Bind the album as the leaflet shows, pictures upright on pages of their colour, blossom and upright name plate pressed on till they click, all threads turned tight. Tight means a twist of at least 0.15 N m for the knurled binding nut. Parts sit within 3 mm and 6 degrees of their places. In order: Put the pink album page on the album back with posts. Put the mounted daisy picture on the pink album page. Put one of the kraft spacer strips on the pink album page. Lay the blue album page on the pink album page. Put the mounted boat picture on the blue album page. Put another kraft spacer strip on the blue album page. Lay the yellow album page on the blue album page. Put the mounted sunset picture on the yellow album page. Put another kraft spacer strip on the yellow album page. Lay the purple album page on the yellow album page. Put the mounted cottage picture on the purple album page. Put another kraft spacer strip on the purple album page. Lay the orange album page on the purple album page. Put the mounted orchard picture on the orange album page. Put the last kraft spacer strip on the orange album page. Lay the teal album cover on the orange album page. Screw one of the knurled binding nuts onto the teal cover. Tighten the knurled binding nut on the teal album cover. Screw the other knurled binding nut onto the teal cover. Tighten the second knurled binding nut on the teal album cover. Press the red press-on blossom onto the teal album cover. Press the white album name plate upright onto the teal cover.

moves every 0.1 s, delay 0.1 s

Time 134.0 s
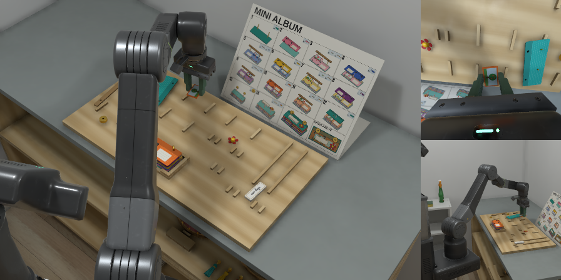C547 R486769540500600504420498560033e464669457

R469493455504548503500
R469498454505549504500
R469499454505549505500
R468499454505549505500
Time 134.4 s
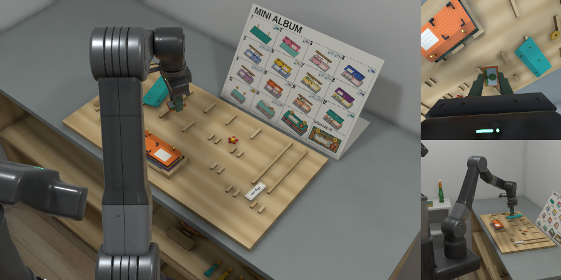C547 R474767523501599511471490595033e459658444

R469500455504549506500
R470503456504547507500
R473507460504543507500
R480510470504532506500
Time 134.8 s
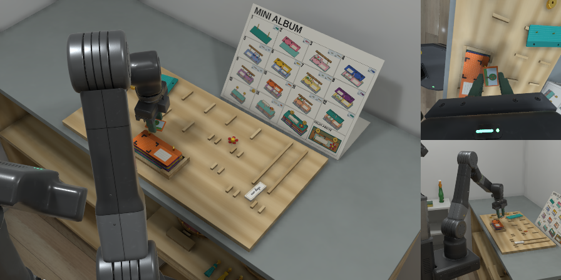C547 R460769502502598517547484587033e452648425

R487512480502521504500
R494509490501510502500
R498505496500503501500
hold
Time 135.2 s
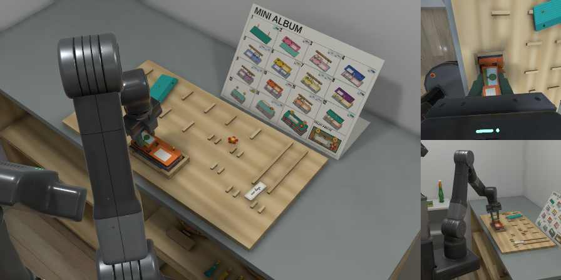C547 R456773497502598519563484576033e450647423

hold
hold
R500502500500501500500
R501505500
R501506500
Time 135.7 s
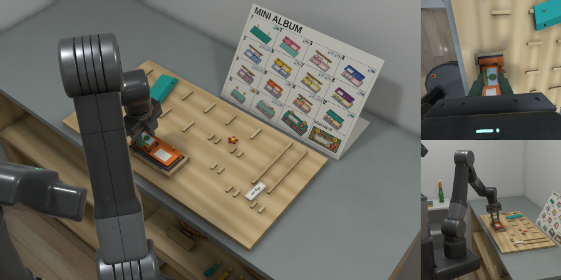C547 R456773497501598519564485575033e450647424

R501504499
R501502497
R501501496
R500501497498500496500
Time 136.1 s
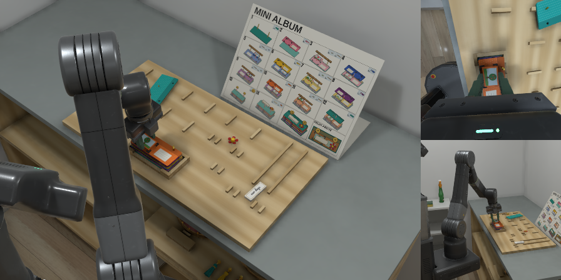C547 R456775497502598519564485575033e450648425

R500501498494501494500
R500502500492501498500
R500502500491500503500
R500502499491500505500
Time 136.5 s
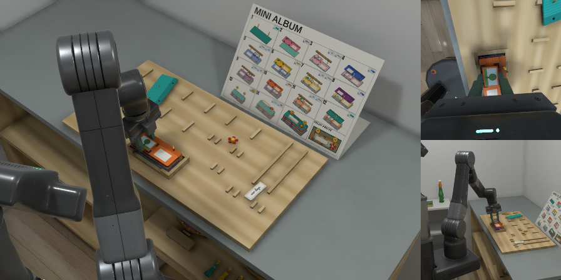C547 R456776497505599510564489576033e449650429

R500501499492500505500
R500500499495500503500
hold
R500499499
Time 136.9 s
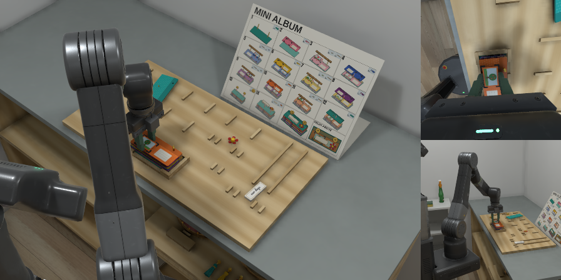C547 R456777497500600501564500577033e450651432

hold
R500499499500500501510
R500499499500500501508
hold
